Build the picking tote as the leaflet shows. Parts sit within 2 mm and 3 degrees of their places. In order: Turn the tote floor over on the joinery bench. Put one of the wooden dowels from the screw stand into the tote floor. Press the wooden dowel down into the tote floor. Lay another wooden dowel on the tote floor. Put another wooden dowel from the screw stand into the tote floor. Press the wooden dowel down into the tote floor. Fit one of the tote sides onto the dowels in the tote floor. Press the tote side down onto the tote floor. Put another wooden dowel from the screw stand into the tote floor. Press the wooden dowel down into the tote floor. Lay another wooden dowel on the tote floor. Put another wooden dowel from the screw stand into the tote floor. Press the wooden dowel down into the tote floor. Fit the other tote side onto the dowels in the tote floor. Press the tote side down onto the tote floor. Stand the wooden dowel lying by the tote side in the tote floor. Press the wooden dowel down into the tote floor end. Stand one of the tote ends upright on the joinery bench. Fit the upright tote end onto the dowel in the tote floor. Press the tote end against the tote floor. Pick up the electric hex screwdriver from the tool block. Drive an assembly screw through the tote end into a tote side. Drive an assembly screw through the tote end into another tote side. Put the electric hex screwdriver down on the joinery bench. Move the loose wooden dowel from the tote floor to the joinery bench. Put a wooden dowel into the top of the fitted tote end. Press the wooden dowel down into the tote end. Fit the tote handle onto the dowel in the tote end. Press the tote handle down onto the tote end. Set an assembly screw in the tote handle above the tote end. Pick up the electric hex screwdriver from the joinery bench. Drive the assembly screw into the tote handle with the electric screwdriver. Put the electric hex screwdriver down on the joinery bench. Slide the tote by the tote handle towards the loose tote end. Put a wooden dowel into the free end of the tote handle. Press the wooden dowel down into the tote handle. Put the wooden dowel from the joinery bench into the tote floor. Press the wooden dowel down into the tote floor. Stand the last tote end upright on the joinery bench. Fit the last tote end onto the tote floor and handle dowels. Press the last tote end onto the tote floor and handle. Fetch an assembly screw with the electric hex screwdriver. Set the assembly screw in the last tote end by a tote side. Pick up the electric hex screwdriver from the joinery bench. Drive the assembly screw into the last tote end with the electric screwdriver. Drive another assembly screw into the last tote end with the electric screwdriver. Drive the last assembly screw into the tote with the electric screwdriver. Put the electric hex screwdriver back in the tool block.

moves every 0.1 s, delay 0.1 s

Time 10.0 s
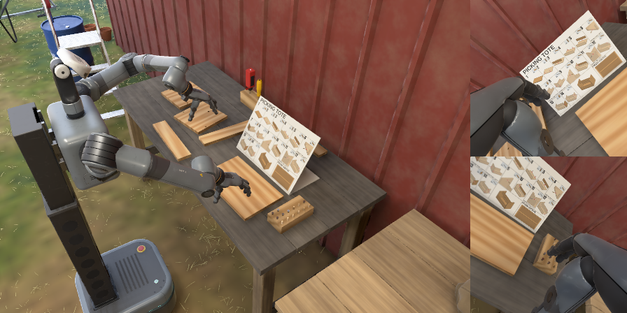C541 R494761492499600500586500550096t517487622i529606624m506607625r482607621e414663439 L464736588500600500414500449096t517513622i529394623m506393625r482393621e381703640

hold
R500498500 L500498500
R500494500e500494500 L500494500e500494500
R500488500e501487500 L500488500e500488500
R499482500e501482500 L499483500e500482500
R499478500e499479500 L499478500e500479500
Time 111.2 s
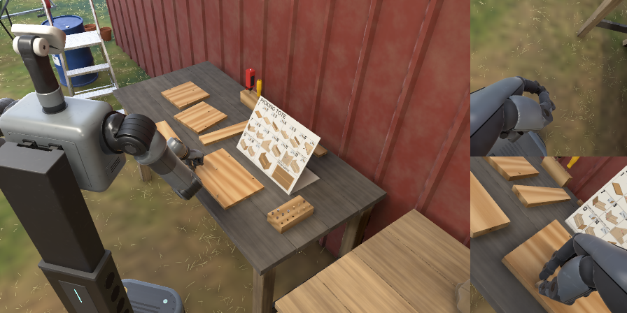C541 R449807580502600496568501574000t516537624i524555625m506545565r487542558e458734480 L328793570584554504551422464000t535422594i529391621m506459565r487463560e255697500

Rt500499500i500501500
Rt500499500i500501500
Rt500498500i500502500
Rt500498500i500502500
Rt500495500i500505500m500500502r500500501
Rt501494500i501506500m500499505r500499504
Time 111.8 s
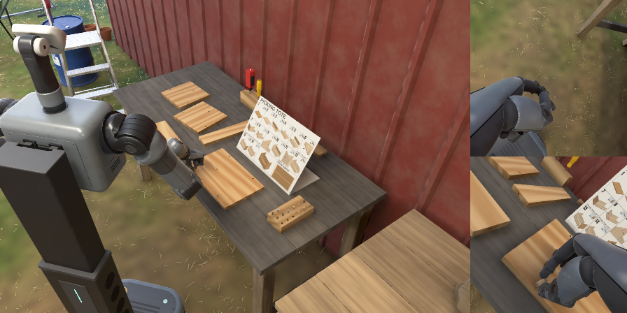C541 R449808580502600496568502574001t516534624i524558625m506545565r487542558e458734480 L328793571584554504551422464000t535422594i529391621m506459565r487463560e255697500

Rm500500506r500498506
Rm500500506r500499505
Rm500500505r500499504
Rt500501500
R500499500r500500502
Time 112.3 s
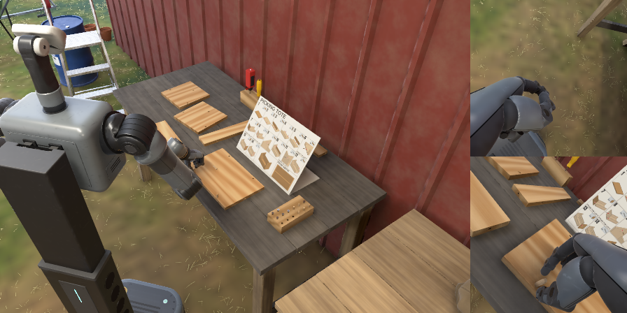C541 R449808579502600496568502574008t517529624i525563625m506544573r487540565e458734480 L328793571584554504551422464000t535422594i529391621m506459565r487463560e255697500

R500494500m500500501
R501489501501499500500
R502489504502497500500
R504492507503496501500
R504496508504496502500
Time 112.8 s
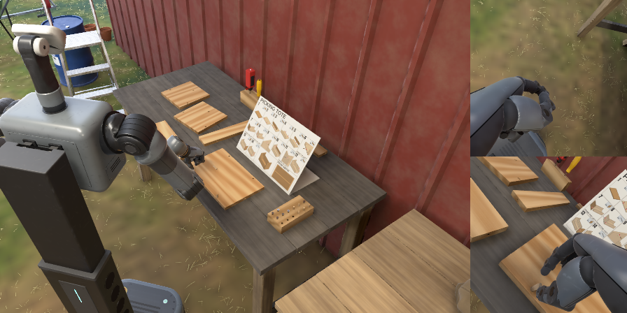C541 R449804581502600498565500576008t517530624i525563625m506544575r487540567e459734479 L328793571584554504551422464000t535422594i529391621m506459565r487463560e255697500

R504500507504496502500
R502504504
R501507501
R499509500
R500510500
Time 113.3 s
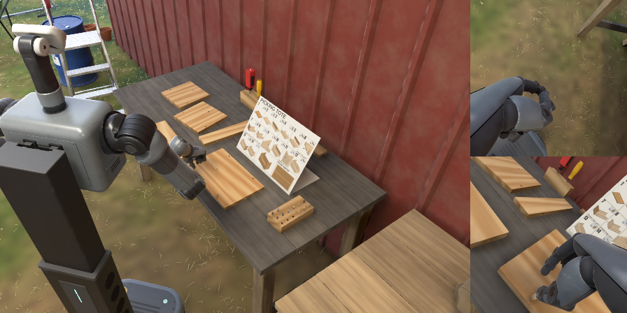C541 R451805583500600502562498578008t517530624i525563625m506544575r487540567e460733479 L328793571584554504551422464000t535422594i529391621m506459565r487463560e255697500

R500512499t501500500
R501513499t501499500
R501514499t502499500
R501514499
hold
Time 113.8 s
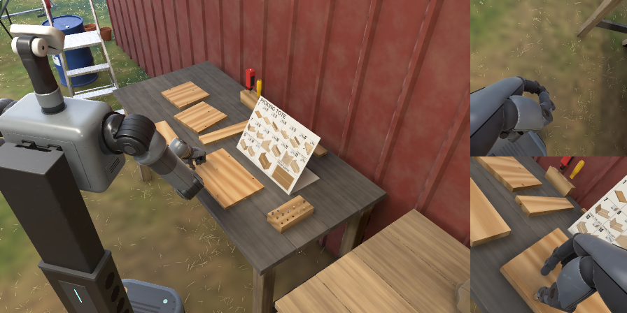C541 R450807583500600503562498578007t515530623i525563625m506544575r487540567e459733480 L327793570584554504551422463000t535422594i529391621m506459565r487463560e255697500

Rt503499501
Rt503498501
hold
R502510499t504498501
R502502499e504498499
R501492499
R500480501t502497502
R500473500t499500501
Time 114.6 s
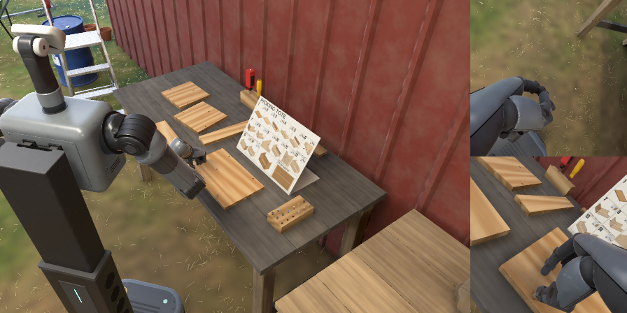C541 R451806583500600502562499578008t519529624i525563625m506544575r487540567e461733480 L328793571584554504551422464000t535422594i529391621m506459565r487463560e255697500

R500481498t498501500
hold
hold
hold
R500500501 L501500501
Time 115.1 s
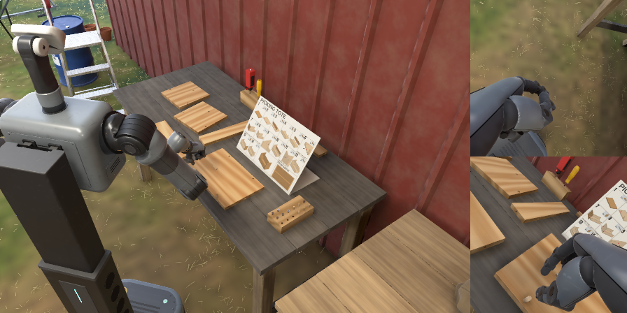C541 R451798583500600502562498578008t517529624i525563625m506544575r487540567e463732478 L327793570584554504551422464000t535422594i529391621m506459565r487463560e255697500

hold
L500500499
R499499500
hold
hold
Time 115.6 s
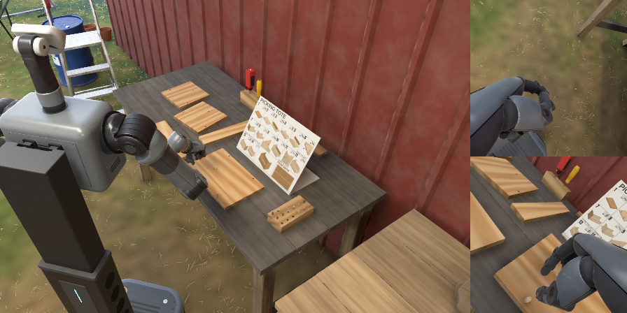C541 R450798583500600502562498578008t517529624i525563625m506544575r487540567e463732478 L328793570584554504551422464000t535422594i529391621m506459565r487463560e255697500

hold
B500500496
B500500486
B499500471
B499500456
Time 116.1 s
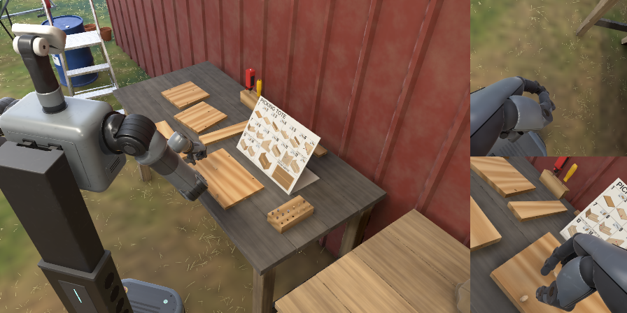C541 R453798581500600502564498577008t517529624i525563625m506544575r487540567e463732477 L330793572584554502550422462000t535422594i529391621m506459565r487463560e255697502

R502500499 B500500444
L502500500 B500500436
B499500431
B499500429
R500500499 B499500428
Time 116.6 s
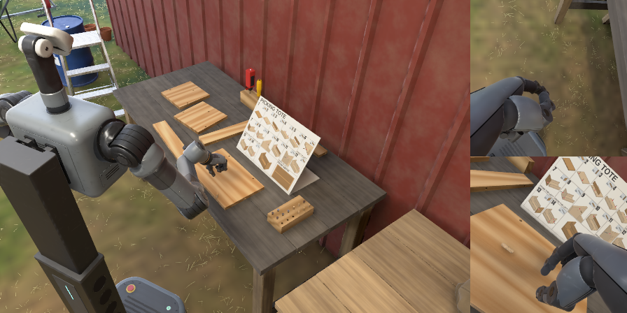C541 R479798560501600502580498560008t517529624i525563625m506544575r487540567e464732457 L357794578583554483541422452000t535422594i529391621m506459565r487463560e267697525

L500499500 B499500432
B499500439
L500500500 B499500449
R499500501 B499500461
B499500475
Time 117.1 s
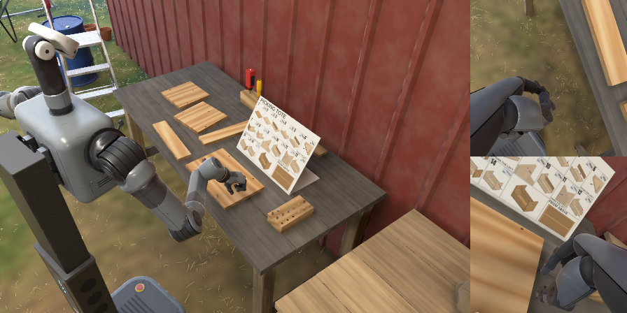C541 R499798532501600502592498540008t517529624i525563625m506544575r487540567e461732435 L385793578576554464529422444000t535422594i529391621m506459565r487463560e286697549

R498499501 L498500500 B499500490
R499499502 L498500500
hold
R500500500
hold
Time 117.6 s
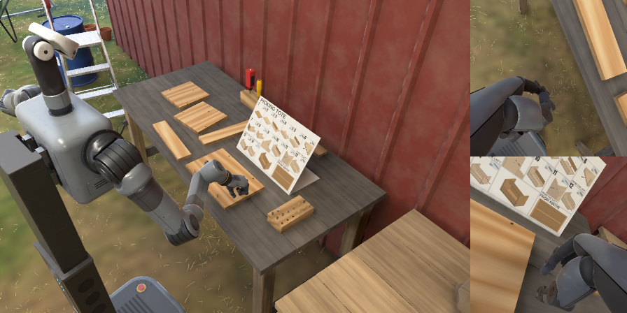C541 R501798529501600502593498537008t517529624i525563625m506544575r487540567e459732431 L388793578575554462527422443000t535422594i529391621m506459565r487463560e290697553

hold
hold
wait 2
Lt500506507m500501503
Lt498524521i500501501m500501519r501503511
Lt491558531i500503502m500477550r500493541
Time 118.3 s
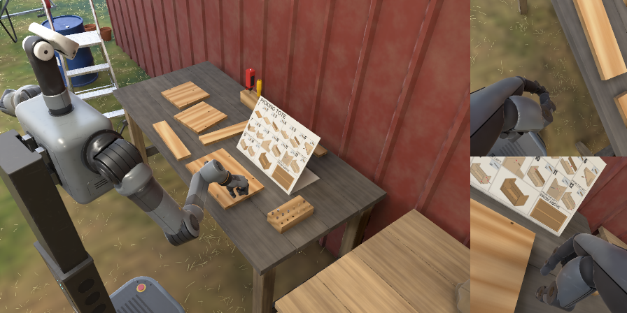C541 R501798528501600502593498537008t517529624i525563625m506544575r487540567e459732431 L388793578575554462527422443000t535426598i529391621m506460567r487463560e290697552

Lt486571523m500445554r497458559
Lt485561508m500436536r495432547
Lt489540496m500455510r495445520
Lm500479499r498473501
Lm500493499r499486498
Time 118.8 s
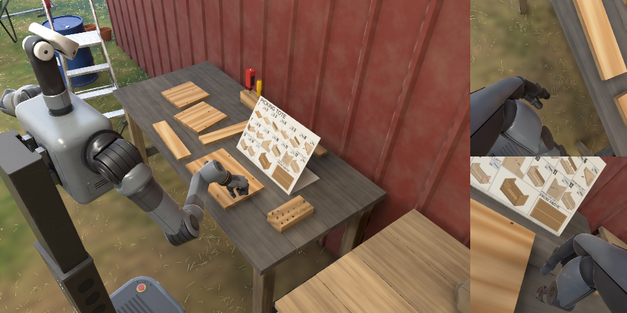C541 R501798528501600502593498537008t517529624i525563625m506544575r487540567e459732431 L388793578575554462527422443095t518507624i529394623m506398625r483403623e290697552

hold
Lm500499500
hold
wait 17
L505486508504506501500t500498501i500503501m500503500r500503500
L509471516509512502500t500499501i500502501m500501500r500502500
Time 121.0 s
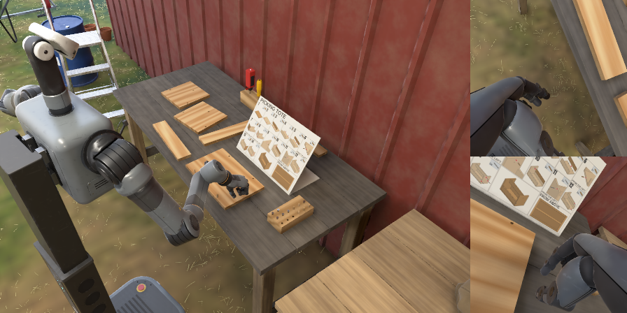C541 R501798528501600502593498537008t517529624i525563625m506544575r487540567e459732431 L388793578575554462527422443096t517513622i529394623m506393625r482393622e290697552

L511466520510515503500
L512467519510515502500
L512466519510515502500
L511467518510515502500
L511466518510515502500
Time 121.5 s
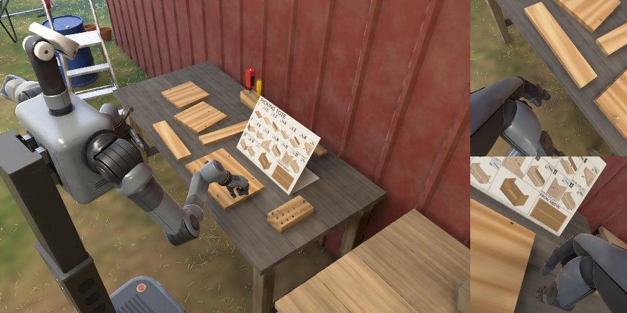C541 R501798528501600502593498537008t517529624i525563625m506544575r487540567e459732431 L393777587562564455513435425096t517511622i529395624m506394625r482395622e292685562

L511467519511515503500
L512469519511515503500
L512473519510515502500
L512478519510516502500
L512483518510515502500
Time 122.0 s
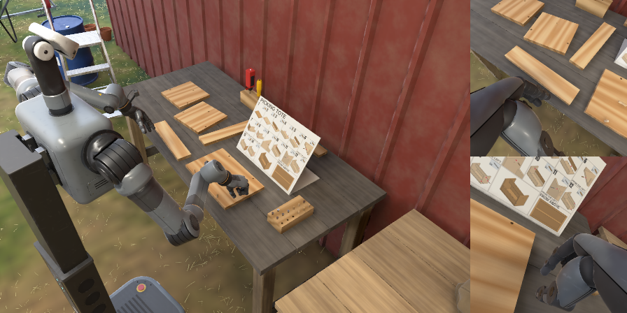C541 R501798528501600502593498537008t517529624i525563625m506544575r487540567e459732431 L399760597545576454492452413096t517512622i529396624m506394625r482395622e297675567

L512489517510515502500
L512495518511515502500
L511502518511515503500
L511508517510514503500
L511513516510514502500
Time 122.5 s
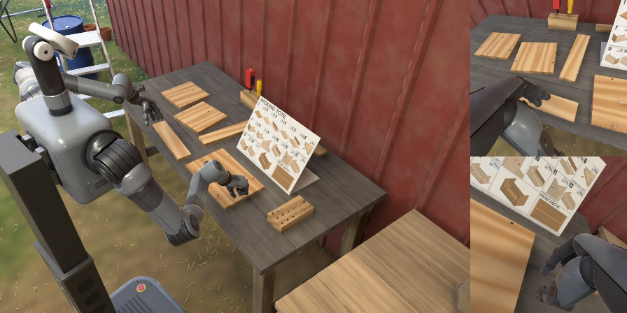C541 R501798528501600502593498537008t517529624i525563625m506544575r487540567e459732431 L404756608528587459468469411096t517512622i529396624m506394625r482395622e302678571

L511519516510514502500e515515506
L511525516510514502500
L511529516510514502500
L511534516510514502500
L511537516511514502500
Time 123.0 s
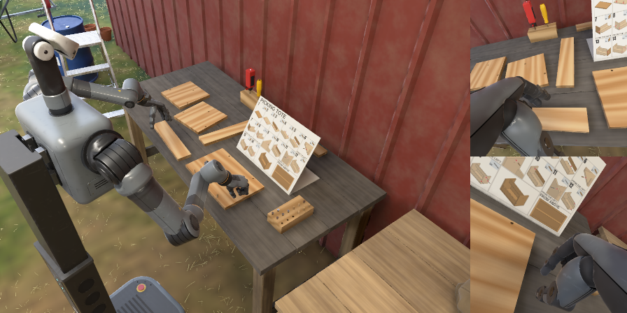C541 R501798528501600502593498537008t517529624i525563625m506544575r487540567e459732431 L410767617514594470445483418096t517512622i529396624m506394625r482395622e312688575

L511539516511514502500
L511538516510514502500
L510538516510515502500
L510538517511515502500
L510539517511514502500
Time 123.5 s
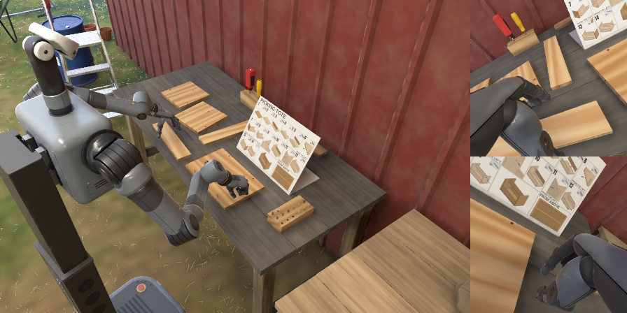C541 R501798528501600502593498537008t517529624i525563625m506544575r487540567e459732431 L415788627504599486425494434096t517512622i529396624m506394625r482395622e326700575

L510536515510513502500
L506521509507508501500
L502506504503503500500
hold
hold
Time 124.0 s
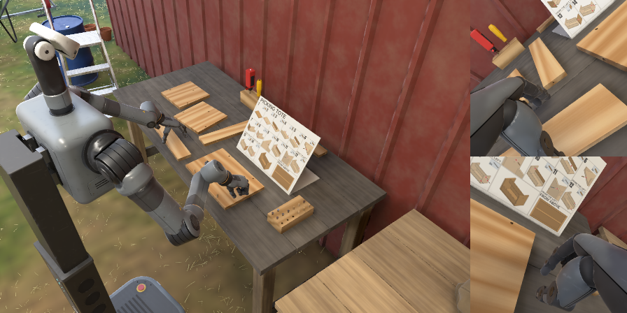C541 R501798528501600502593498537008t517529624i525563625m506544575r487540567e459732431 L419803634500600500414500449096t517512622i529396624m506394625r482395622e340706575

hold
hold
L500510499
L500519499
L500521499500500499500
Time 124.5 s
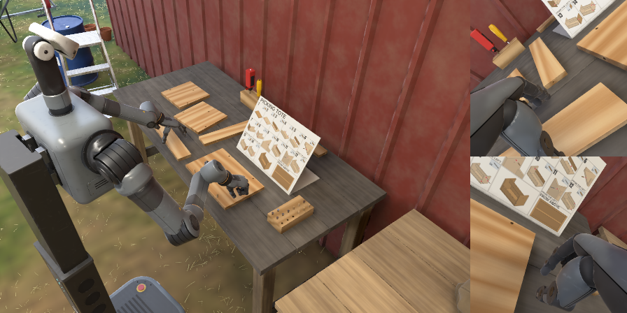C541 R501798528501600502593498537008t517529624i525563625m506544575r487540567e459732431 L419804633500600500414500449096t517512622i529396624m506394625r482395622e340707574

L501517500e515505497
L500515500e515503497
L500512501e514503497
L500507500e509502498
Le503501499
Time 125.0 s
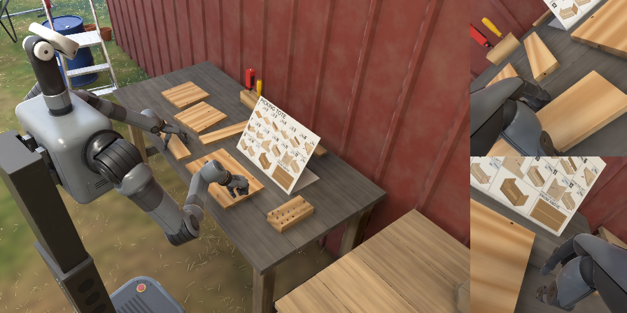C541 R501798528501600502593498537008t517529624i525563625m506544575r487540567e459732431 L419814633501600500414501449096t517512622i529396624m506394625r482395622e349710572

L500500500
Lt500492502i500502501m500503500r500501499
Lt500490502i500504501m500505500r500504499
Lt500491501i500505501m500505500r500504500
Lt500495500i500504500m500505500r500505500
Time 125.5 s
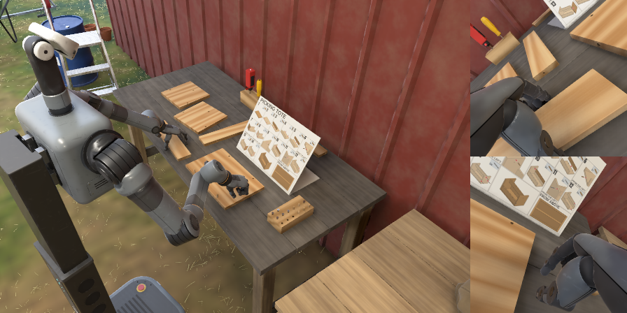C541 R501798528501600502593498537008t517529624i525563625m506544575r487540567e459732431 L419815633501600500414501449091t517506624i529399625m506397624r482397621e350710572

Lt500497500i500500499m500505500r501506500
Lt500496500i500497498m500505500
Lt500495500i501492498m500505500r500505500
Lm500505500r501506500
Lt500501500m500505500
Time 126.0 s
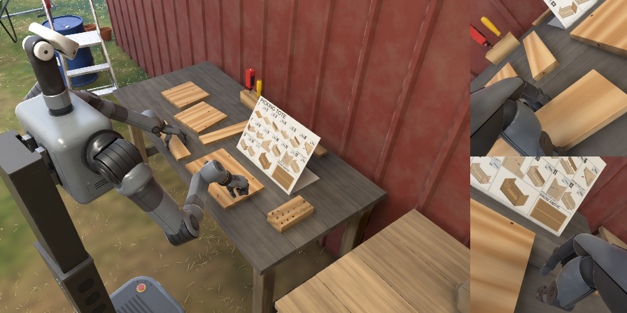C541 R501798528501600502593498537008t517529624i525563625m506544575r487540567e459732431 L419815633501600500414501449077t517498624i528404627m506405624r483405621e350710572

L500500500m500505500r500505500
Lt500499500m500500501r500500501
Lt501476499i499512503m500505500r500500501
Lt503454493i498525504m500512499r500501500
Lt505442483i497534502m500519497r501508500
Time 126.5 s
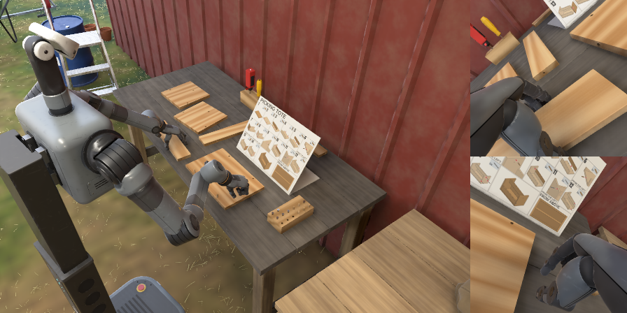C541 R501798528501600502593498537008t517529624i525563625m506544575r487540567e459732431 L419815633501600500414501449075t517496624i528400626m506408625r483408622e350710572

Lm500521497r501510500
Lt505445482i498530499m500524496r501511500
L500499500t505445481i498529499
L499495500i498528499
L499488500t505444481i498527499r501511500
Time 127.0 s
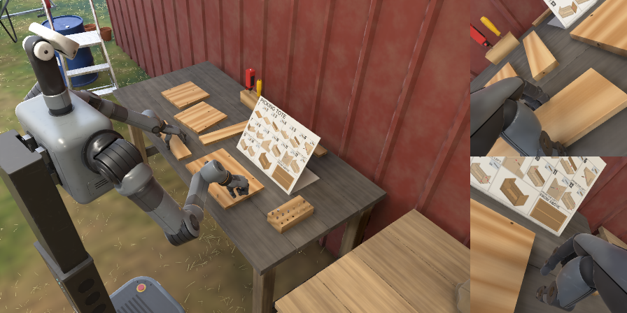C541 R501798528501600502593498537008t517529624i525563625m506544575r487540567e459732431 L419814633500600500414500449068t517492624i528408627m506408625r483408621e350710572

L500483500
L500478500
L500472500
L500470500
L500479500501500500500
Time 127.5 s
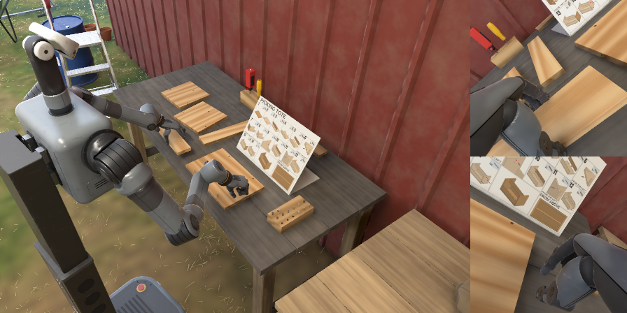C541 R501798528501600502593498537008t517529624i525563625m506544575r487540567e459732431 L419805633501600500414501449068t517492624i528408627m506408625r483408621e340707575

hold
hold
hold
hold
hold
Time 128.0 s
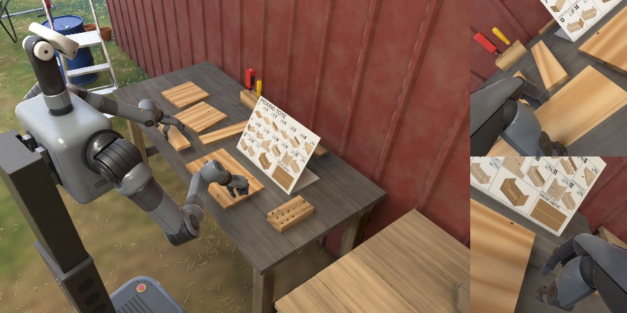C541 R501798528501600502593498537008t517529624i525563625m506544575r487540567e459732431 L419800633501600500414501449068t517492624i528408627m506408625r483408621e337705575

Rt499496500i501506501m500500504r500500501
Rt499483502i502520503m500505522r500499513
Rt499469500i503532500m500527542r500509537
Rt500465498i503534497m500552543r497544552
Rt501474496i502523495m500552525r495561539
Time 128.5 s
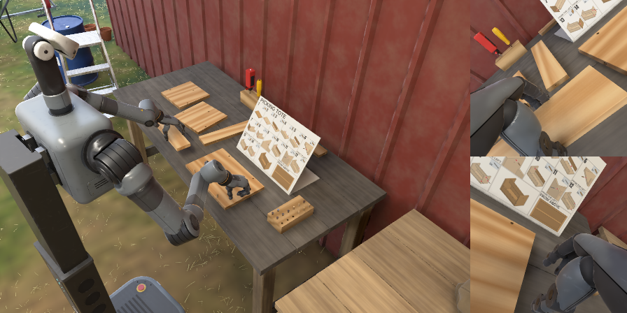C541 R501798528501600502593498537050t516507626i527589627m506558610r487542594e459732431 L419800633501600500414501449068t517492624i528408627m506408625r483408621e337705575

Ri501511497m500537507r496550515
Rm500518500r497528500
Ri500501500r499513498
hold
hold
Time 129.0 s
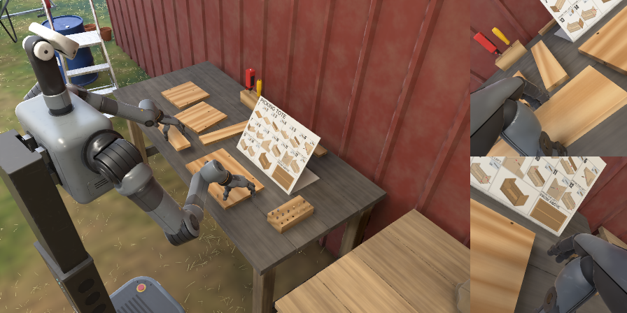C541 R501798528501600502593498537096t517488622i529606623m506607625r482606622e459732431 L419800633501600500414501449068t517492624i528408627m506408625r483408621e337705575

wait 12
Li499527499m500523497
hold
hold
hold
hold
hold
R487490505503496494500t500511502i500496502m500495500r500496500 L514483501500499502500i499526499
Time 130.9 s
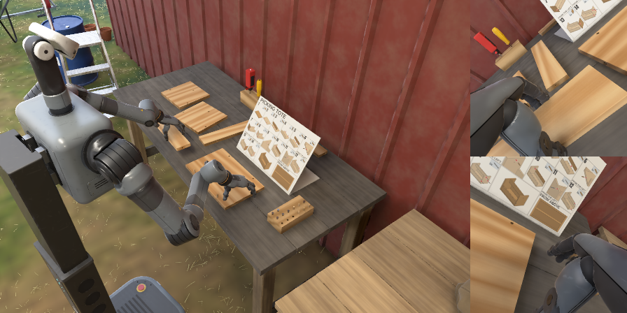C541 R501798528501600502593498537096t517488622i529606623m506607625r482607621e459732431 L419800633501600500414501449068t517492624i528408626m506408625r483408621e337705575

R473480510507492488500t500516502i499491502m500490500r501490500 L527468503498498503500i499526499e514485510
R468476512508491487500t500517501i499489501m500489500r501488500 L534459504498498502500i499526499r500511500
R469476511508491487500t500512500i499488500m500489500r501489500 L532461503498498503500i499527499r500511500
R469477511508490486500t500511500i499490500m500489500r501489500 L532463501498498503500i499527500r500511500
R469477512508490486500i499490500m500488500r501488500e496500492 L530465501498498503500
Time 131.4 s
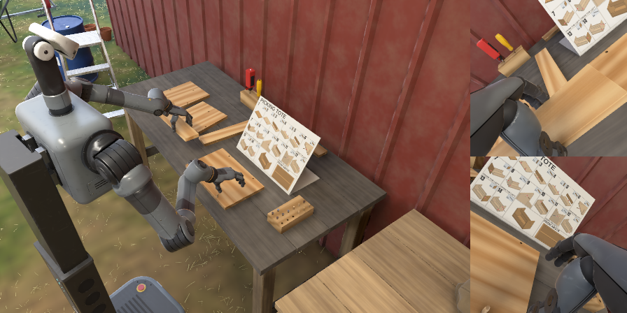C541 R489788533518597514585477547072t517506624i528593625m506595625r483594621e456734426 L431785634497600497416496446068t517492624i528408626m506408625r483408621e344698579

R469478512508490487500t500507500i499490500m500488500r501489500e498500495 L530469497497498503500
R469477512508490487500t500502500i500500499m500498500r500496500e498500496 L530472493497498503500
R470478511508491486500t500516498i500496500m500499499r500498500e499500498 L530476488497498504500
R470478511509491486500t499500500i500498500m500497500r500498500 L530479483497497505500
R470478512508490487500t500499500i500495500m500495500r500496500 L531484478496497505500i499527499r500511500
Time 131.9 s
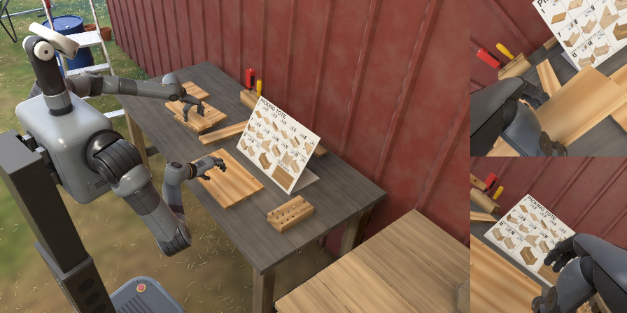C541 R473775541539586533566449555050t517517624i527584625m506584625r484582621e454734423 L448769632492599490418487444068t517492624i528407626m506408625r483408621e357693581

R470478512508490487500t500501500i500497500m500499500 L530487475495496505500i499527499r500511500
R471478512508491487500t500498500m500498500 L531490470495496505500i499527499r500511500
R471479511508491487500 L531493466495496505500i499527499r500511500e530496490
R471479511508490487500 L530497463495496506500i499527500r500511500e532495487
R473479511508491487500 L529499460495496506500i499527500r500511500e534497485
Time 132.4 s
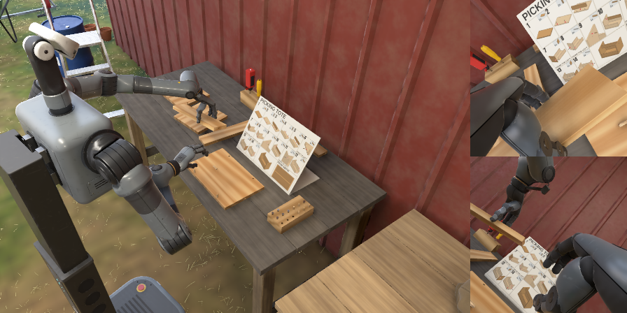C541 R457763548551568553540427555045t517517623i526578625m506579625r485578621e454734425 L465763617484596479424474440068t517492624i528408626m506408625r483408621e373691577

R484487507505495492500 L529499457494496506500i499527499r500511500
R495496502 L528499457494495506500i499527499r500511500
R499500499500499500500 L524499457494495506500i499527499r500511500
R500500499 L519499456495496506500i499527500r500511500
L514499458496497505500i499527500r500511500
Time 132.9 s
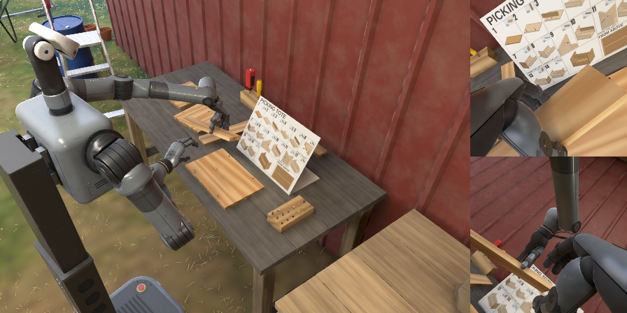C541 R450757551554557562526419552046t517516623i526578625m506578625r485578621e456734428 L480763593476591465434458438068t517492624i528407626m506408625r483408621e391690566

L510499459496497504500i499527499r500511500
L505499460496497504500i499527499r500511500
L500500461497498504500i499527499r500511500e500501499
L496500458497498504500i499526500r500511500e496502503
L493499456497498503500t506445481i499527500r500511500e493505505
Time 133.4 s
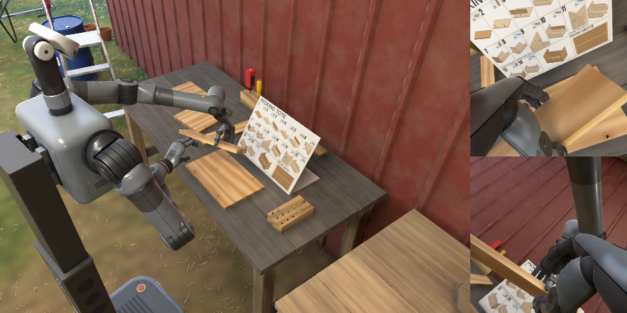C541 R450757551553557562526419552046t517516623i526578625m506578625r485578621e456734428 L484763570471585457441449438068t517492624i528407626m506408625r483407621e395691562

L492500454496498503500i499527500r500511500e494506503
L492500458497498504500i499527499r500511500
L495499473498499503500i499527499r500511500
L498499491i499527499r500511500
Li499527500r500511500
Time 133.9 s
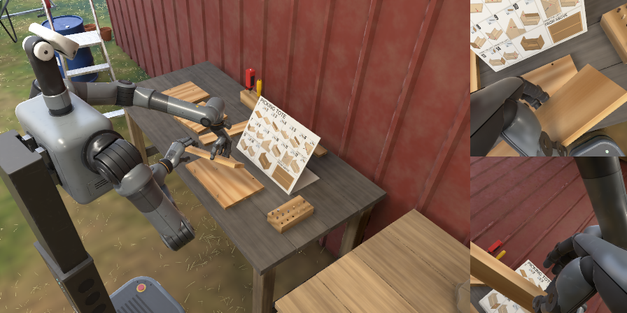C541 R450757551553557562526419552046t517516623i526578625m506578625r485578621e456734428 L481763549468581451446442439068t517492624i528407626m506407625r483407621e393694563

Li499527500r500511500
Li499527500r500511500
Li499527499r500512500
R501504502 Li499527499r500512500
R503512508500498500500 Li499527499r500512500
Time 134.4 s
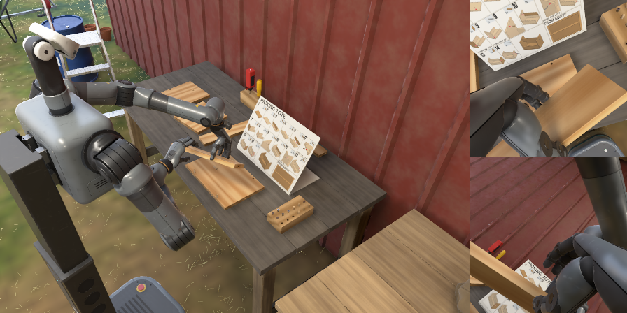C541 R450757551553557562526419552046t517516623i526578625m506578625r485578621e456734428 L481763549468581451446442439068t517491624i528407626m506407625r483407621e392694563

R506515512 Li499527500r500511500
R509514513499499500500 Li499527500m499524496r500511500
R510512513 Li499527500m499524496r500511500
R509511512 Li499527500m499524496r500512500
R507508509 Li499527499m499524496r500512500
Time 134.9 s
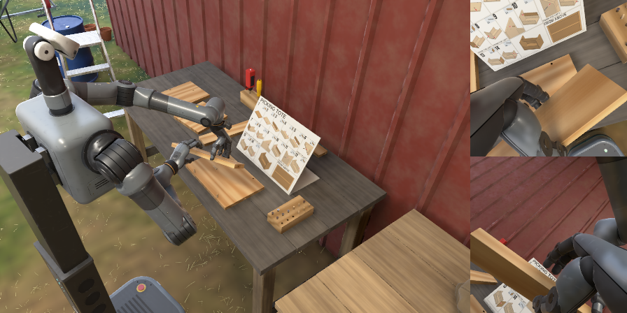C541 R453764557552558563525419553046t517516623i526578625m506578625r485578621e457734434 L481763549468581451446442439068t517491624i528407626m506407625r483407621e392694563

Li499527499m499524496r500512500
Li499527499m499524496r500512500
Rt500502500i500497500m500497500r500497500 L500499499500499500500i499527500m499524496r500511500
Rt500504500i499495500m500495500r500495500 Li499527500m499524496r500511500
Rt500504500i499495500m500495500r500495500 Li499527500m499524496r500512500
